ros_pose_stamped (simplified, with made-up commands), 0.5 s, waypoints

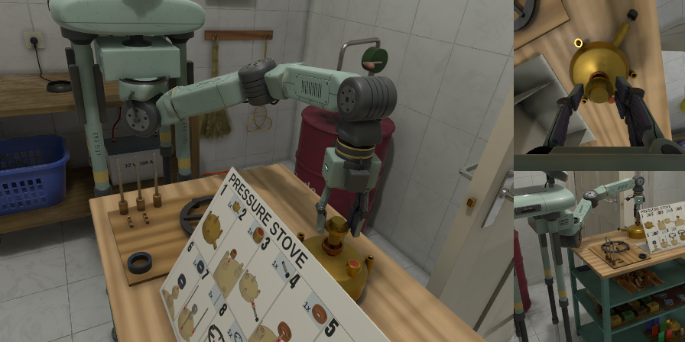R 821 220 154, -1 1 -100, 38 92 0, 53. Base. Camera 1225 -196 563, -76 43 -49, 46 89 7
pose: {position: {x: 0.8208, y: 0.2204, z: 0.1543}, orientation: {x: -0.195, y: -0.981, z: -0.002, w: 0.003}}
gripper: {position: 0.0526}
base: {forward: 0.0000, left: 0.0000, turn_left: 0.000}

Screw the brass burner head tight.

pose: {position: {x: 0.8209, y: 0.2204, z: 0.1543}, orientation: {x: -0.195, y: -0.981, z: -0.002, w: 0.003}}
gripper: {position: 0.0117}
